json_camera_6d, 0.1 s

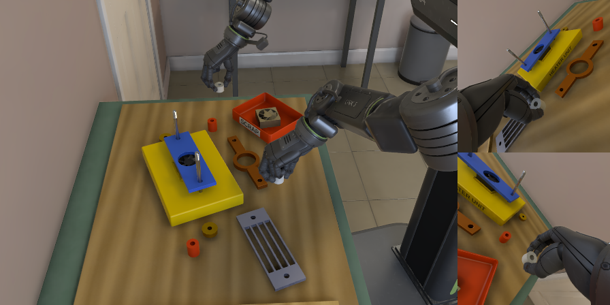R -25 -173 1192, 3 75 66, -94 25 -24, 17, tips 12 23 104, 20 53 105, 6 54 105, -8 34 51, -17 33 46. L 103 45 955, 3 75 66, 99 -9 6, 16, tips 13 -26 104, 20 -55 105, 5 -54 105, -8 -34 49, -18 -34 44. Base. Camera 757, -3 -75 -66
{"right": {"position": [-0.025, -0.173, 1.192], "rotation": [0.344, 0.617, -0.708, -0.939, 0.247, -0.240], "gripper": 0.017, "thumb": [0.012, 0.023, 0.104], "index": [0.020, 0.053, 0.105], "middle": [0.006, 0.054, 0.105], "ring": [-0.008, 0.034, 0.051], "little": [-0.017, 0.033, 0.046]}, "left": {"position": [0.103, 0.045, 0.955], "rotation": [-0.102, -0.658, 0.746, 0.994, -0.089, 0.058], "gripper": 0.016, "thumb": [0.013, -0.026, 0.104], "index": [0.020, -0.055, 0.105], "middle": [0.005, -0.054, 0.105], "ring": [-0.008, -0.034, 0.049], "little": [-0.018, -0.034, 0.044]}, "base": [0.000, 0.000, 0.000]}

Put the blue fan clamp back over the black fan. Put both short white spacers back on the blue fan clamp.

{"right": {"position": [-0.034, -0.209, 1.136], "rotation": [0.413, 0.596, -0.689, -0.910, 0.293, -0.293], "gripper": 0.002, "thumb": [0.014, 0.035, 0.101], "index": [0.019, 0.046, 0.104], "middle": [0.005, 0.050, 0.104], "ring": [-0.008, 0.034, 0.049], "little": [-0.017, 0.033, 0.044]}, "left": {"position": [0.091, 0.001, 0.915], "rotation": [-0.110, -0.657, 0.746, 0.994, -0.095, 0.063], "gripper": 0.001, "thumb": [0.014, -0.039, 0.101], "index": [0.019, -0.050, 0.104], "middle": [0.005, -0.048, 0.103], "ring": [-0.008, -0.034, 0.049], "little": [-0.018, -0.034, 0.044]}, "base": [0.000, 0.000, 0.000]}
